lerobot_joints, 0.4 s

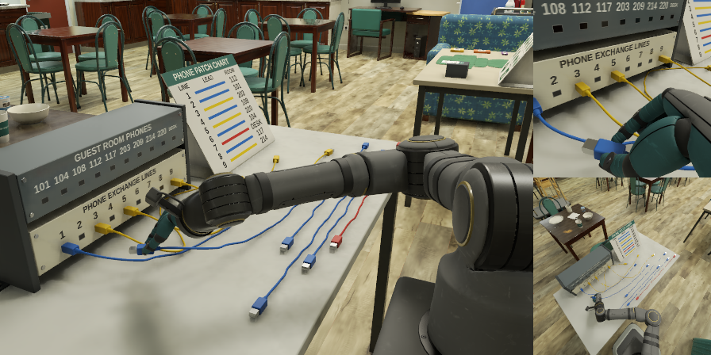R joints 73 100 83 117 26 -70 -47, 577 -71 895, 60 30 -74, 45 -89 0, 4, tips 13 28 104, 13 52 105, 5 38 53. Torso joints 571. Base. Camera 116 480 1312, 37 -84 -39, -91 -41 0
{"j1.pos": 73.1, "j2.pos": 100.2, "j3.pos": 82.7, "j4.pos": 117.5, "j5.pos": 26.0, "j6.pos": -70.3, "j7.pos": -46.8, "grip.pos": 5, "thumb_x.pos": 13.0, "thumb_y.pos": 27.7, "thumb_z.pos": 104.2, "index_x.pos": 12.9, "index_y.pos": 51.7, "index_z.pos": 105.2, "middle_x.pos": 5.3, "middle_y.pos": 37.7, "middle_z.pos": 52.5, "t1.pos": 570.6, "forward.pos": 0.0, "left.pos": 0.0, "turn_left.pos": 0.0}

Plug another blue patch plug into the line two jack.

{"j1.pos": 51.2, "j2.pos": 100.9, "j3.pos": 87.2, "j4.pos": 95.0, "j5.pos": 25.2, "j6.pos": -85.6, "j7.pos": -34.9, "grip.pos": 0, "thumb_x.pos": 13.8, "thumb_y.pos": 36.1, "thumb_z.pos": 101.9, "index_x.pos": 14.0, "index_y.pos": 43.3, "index_z.pos": 102.8, "middle_x.pos": 5.3, "middle_y.pos": 37.7, "middle_z.pos": 52.5, "t1.pos": 570.6, "forward.pos": 0.0, "left.pos": 0.2, "turn_left.pos": 0.0}
